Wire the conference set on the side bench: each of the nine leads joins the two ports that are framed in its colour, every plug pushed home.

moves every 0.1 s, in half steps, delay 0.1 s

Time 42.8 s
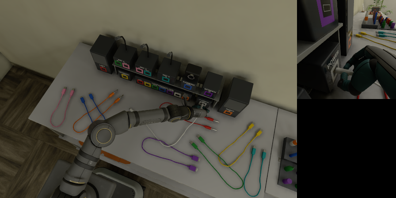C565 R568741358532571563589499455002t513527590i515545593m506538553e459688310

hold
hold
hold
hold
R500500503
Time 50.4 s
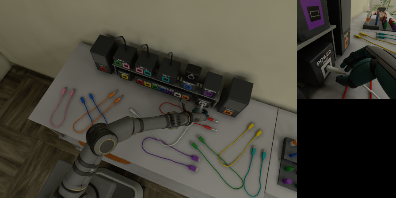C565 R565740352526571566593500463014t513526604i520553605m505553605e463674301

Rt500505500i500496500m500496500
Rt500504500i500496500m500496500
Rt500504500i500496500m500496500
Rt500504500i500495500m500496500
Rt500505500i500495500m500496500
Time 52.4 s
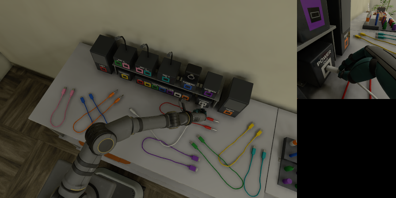C565 R565739352526571565593500462000t513534604i520545605m506541605e462675302

R500500520t504532482i496484493m497485491
R502500519
Ri494486493
hold
hold
R497504512
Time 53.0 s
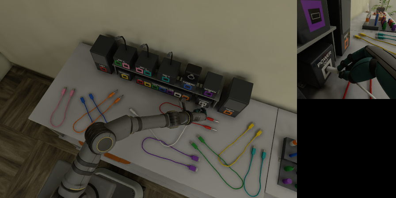C565 R565739352527571565592500462000t512534604i523543605m505541605e462676303

R493506508
hold
R496506508
R497506512m498484490
R498506517
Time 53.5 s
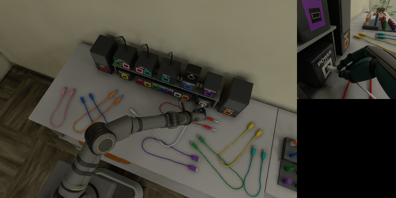C565 R564739352527570566593500462000t513535604i524544605m505541605e462674302

R500506520
R501506524t504530483i492487494
Rt504528485i493488494m498486491
Rm498485491
Rt504530484
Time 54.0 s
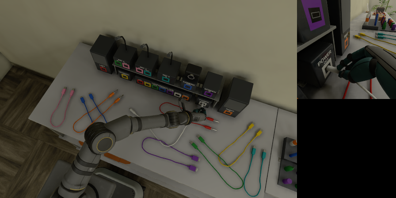C565 R565739352527571565592500462000t513535604i524544605m505541605e461676303

Rt504530483i492487494
Rt504531482m498484490
hold
R499506526
R498506527
R497508530
R495508531
R495508534
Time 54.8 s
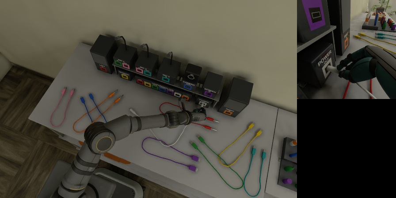C565 R565739352528571565592500461000t513535604i524544605m505541605e461677304

hold
R495508534
hold
R495508534
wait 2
R497506520i492486493
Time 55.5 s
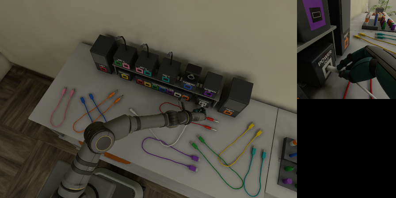C565 R564739353528571565592499461000t513536604i524544605m505541605e460677304

R497504510
R498504507
Ri495483492
R500504513
R500504517i496482491
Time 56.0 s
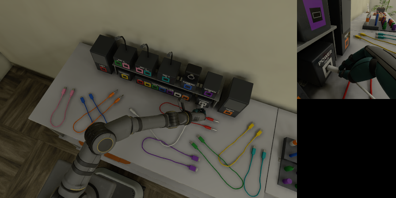C565 R564739353527570566593500462000t513536604i519547606m505541605e462674302

R501504522
R502504526
R501504529
R503506530i495483492
R504506532
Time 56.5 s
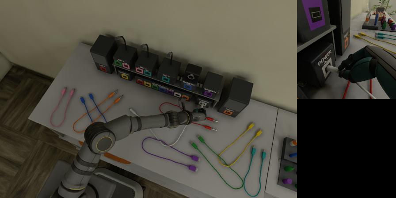C565 R565739352527571565592500462000t513535604i521546606m505541605e461677304

hold
hold
hold
R496504521
R490502513
R490502510
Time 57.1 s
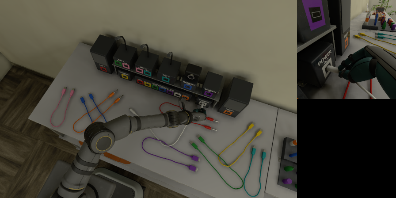C565 R564739352527571565592500461000t513536604i521546606m505541605e461676303

hold
R494502515t504529483
R494502519
R495502524
R497504527
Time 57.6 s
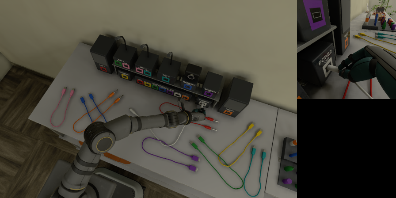C565 R564739353527571565592500461000t513538603i521547606m505537603e461675303

R498504531
R499504533
hold
R497506532
hold
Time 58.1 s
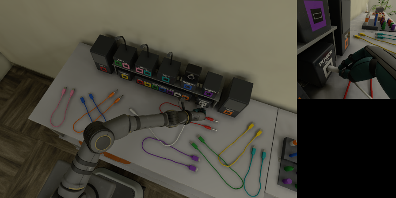C565 R564739353528571565592500461000t513538603i521547606m505537603e460677304

hold
R497506532
R496506535
R496508538
Rt503525485m499492495
Rt503518490i495485494m499495498
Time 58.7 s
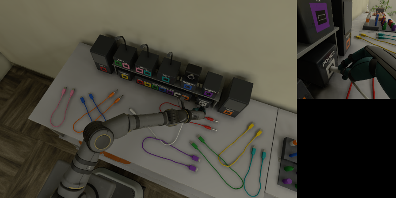C565 R564738354528570565592499461000t513542602i522546606m504533600e460678305

R497512530t502514493i495488495m500497499
Rt501509496i496490496m500500501
Rt500504499i497493497m500502502
R500514523t500499501i498495498m501504503
hold
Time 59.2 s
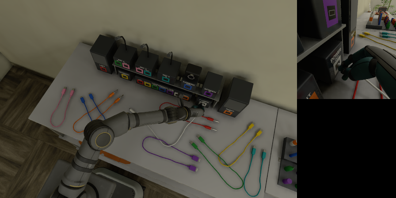C565 R563740358526571566593500463000t513543602i520544605m504532601e459679306

Rt501502499i498495498m501504502
Rm501505502
R501500502t500503498
R500500503t500503499
Rt500496501i500500499m501510504
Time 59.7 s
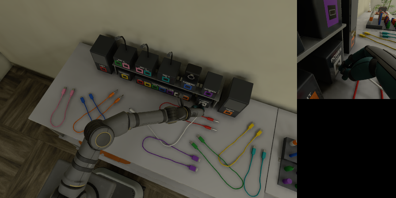C565 R563740358526571566593500463000t513542602i520545605m504533600e459679306

Rt500486503i500506500m502517505
Rt499482503i501509500m501521505
Rt499482502i501508500m500523505
R504502499t498489501i500505500m501523505
Rm500522505
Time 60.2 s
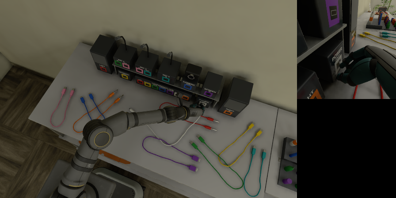C565 R562740359526571566593500463011t513526604i521554605m505545601e458679306

Rm501521505
Rm501521504
Rm501521504
Rm501520504
Rm501520504
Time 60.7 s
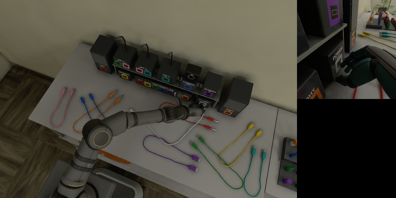C565 R562740359526571566593500463017t513524605i520555605m505553603e458679307

Rm501519504
Rm501519504
hold
Rm501503501
Rm501496500
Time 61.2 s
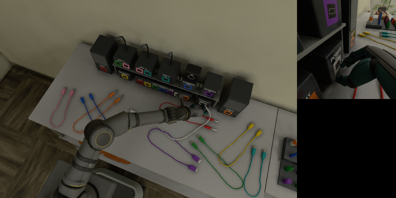C565 R563740358526571566593500463026t513524605i520555605m506571608e459679306

Rm500492500
Rm500490499
Rm499490498
Rt500498500i500502500m499494498
Rt500497500i500503500
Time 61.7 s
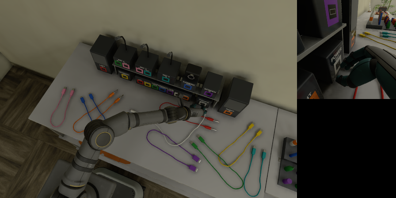C565 R563740358526571566593500463020t513524605i520555605m505558606e459679306

hold
hold
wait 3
R500496497
R498490494t500499500i500501500m500501500
R492480486t500496500i500504500m500504500
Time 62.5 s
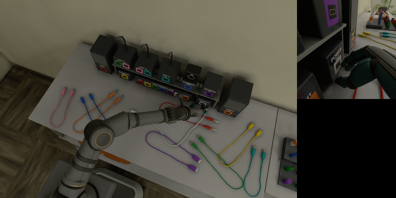C565 R563739358526571566593500463024t512521605i520558605m505558606e459678306

R482474476
R469472465
R457476455
R455482456
R461486464
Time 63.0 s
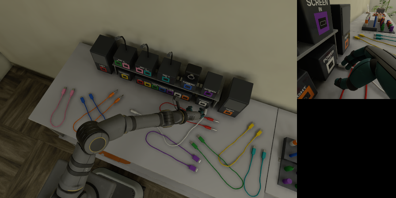C565 R556734350527570566593500463031t512517605i520561605m505561606e456665298

R474492479
R487496490
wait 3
Ri499501500
Rt500496501i499506501m500496498
Rt500486501i497515501m499482485
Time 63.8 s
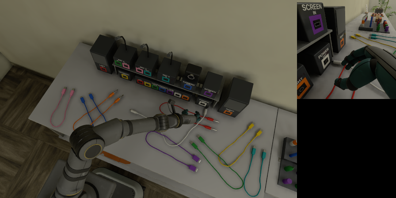C565 R553733347526571566593500463032t512517605i520562605m505561606e455661295

Rt501478500i496522500m499478471
Rt501477498i495521498m500482465
Ri495513497m501492472
Rm501497487
Rm501498494
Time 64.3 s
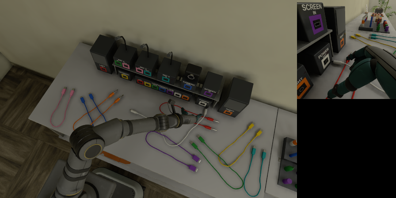C565 R553733347526571566593500463058t513492604i514587605m505537567e455661295

Rm500500497
hold
R506502498t500508500i500494501
R518506494500498500500t500512496i500489494
R534512489500494500500t500515490i500488491
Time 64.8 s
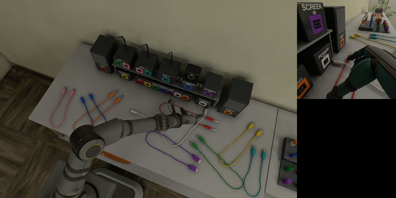C565 R553733347526571566593500463053t513494604i513583606m505537562e456662294

R551518485500492500500t500513487i500492488
R555518484500490500500t500511490i500492489
R548514487500492500500t500511494i500490494
R533508491t499501500i500498500
Rt500508498i501491497m500500498
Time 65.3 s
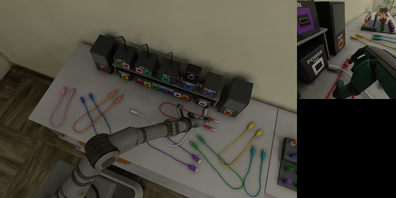C565 R563737344522571567595500468024t513514591i513565592m505537562e469665287

Rt501503499i501496499m500499500
Rt501507498i502491497m500500499
R500500500t500498500i500501500m500500501
Rt500499500i500498500
R506506505497500502500t500497501i500499501
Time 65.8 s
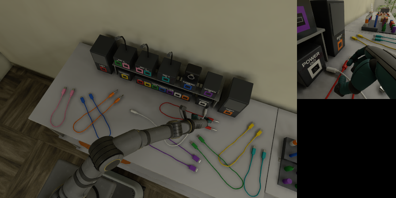C565 R564737344522571567595500469018t514518590i514560591m505537562e470665287

R516514515492502503500t500502500i500497501
R531522529486506505500t500504500
R545526547480508507500t501505500
R538528551479506506500t500501500i500498500
R521534542485504504500t500504499i501494498m500500498
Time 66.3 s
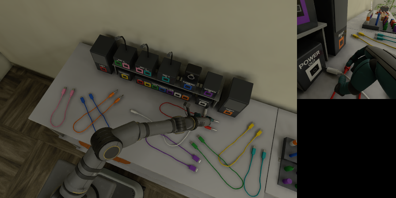C565 R571742349521577560594501465014t514520590i514557592m505537562e467682303

R510532520t500499500i500499500m500500501
R505524506497502500500t500503499i500497499m500500499
R503514500t500500501i499503501m500500501
hold
hold
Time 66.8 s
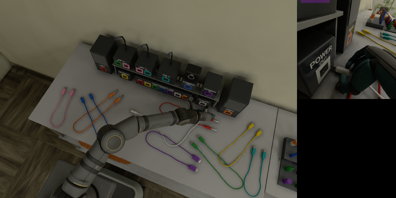C565 R573747353521581555593500464011t514522590i514555591m505537562e468689305

Ri500501500
Rt501503500i501497500
Rt501505500i501495500
hold
Ri500495500
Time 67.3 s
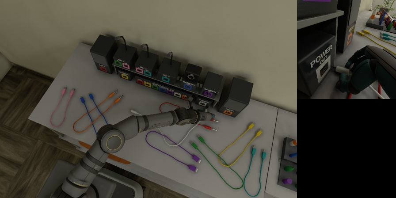C565 R573747353522581555593499464006t515526591i515553592m505536562e468690305

Ri500495500
Rt500501500i501495500
Rt500502500i501495500
Rt500503500i501495500
Rt500500499i500499499
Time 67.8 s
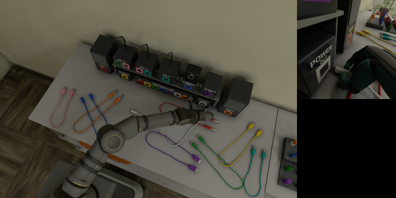C565 R573747353522581555593499464002t515528591i516547593m505536562e468690305

Rt500503497i500496497m500500499
Rt501507496i501493495m500500497
Rt501509495i502491494
Rm501500497
Rt501510496i501491495m501500497
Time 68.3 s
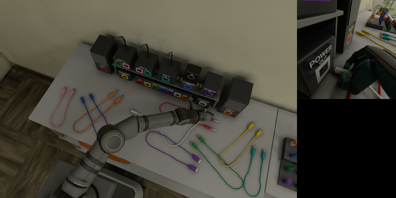C565 R573747353522581555593499464002t515527590i519547592m505537559e468690305

hold
Ri498491495m500500497
hold
hold
R500494500t502510495m500500498
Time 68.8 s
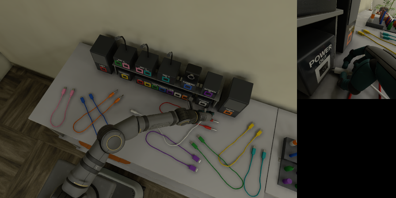C565 R573747353521581555593500464001t515528591i520546592m505537556e468690305

R499482498t503513493i498489493m501500498
R498462494m501500498
R495448486t502510495i498490494m500500498
R491456474t501507497i500493496m500501498
R488474467i501493496
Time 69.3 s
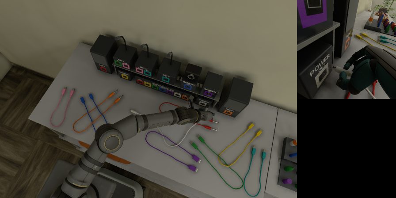C565 R572740351521581555593500464002t515527591i517547593m505537553e466684304

R490490473
hold
hold
hold
hold
B500495500
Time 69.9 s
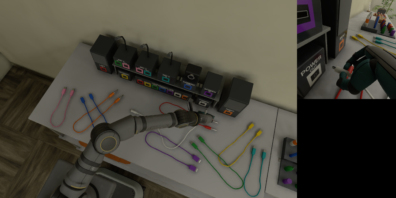C565 R570739347521581555593500464003t516527591i516547592m506538552e465680303

B501485500
B501473500
B502461500
B502451500
B503443500
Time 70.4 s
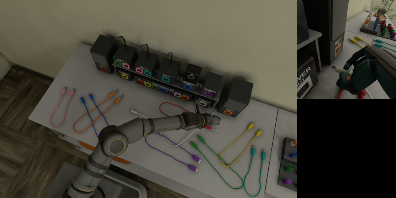C565 R582738343521581555593500464003t516527591i516547592m506538552e480680298

B503438500
B503435500
B503435500
B503437500
B503442500
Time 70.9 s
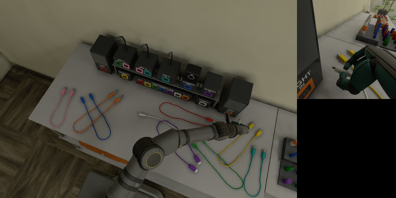C565 R615739332521581555593500464003t516527591i516547592m506538552e512680287

B502449500
B502458500
B502469500
B501481500
hold
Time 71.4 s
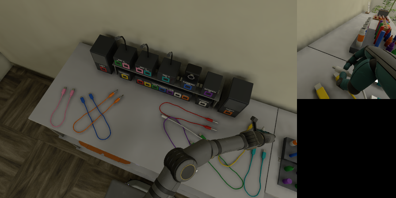C565 R637739324521581555593500464003t516527591i516547592m506538552e531680280

hold
hold
hold
hold
hold
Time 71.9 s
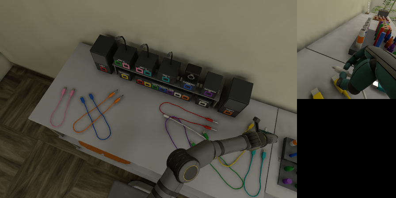C565 R637739324521581555593500464003t516527591i516547592m506538552e531680280

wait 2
R487498490
R470496480
R442494466
R419494458t500508496
R397496469
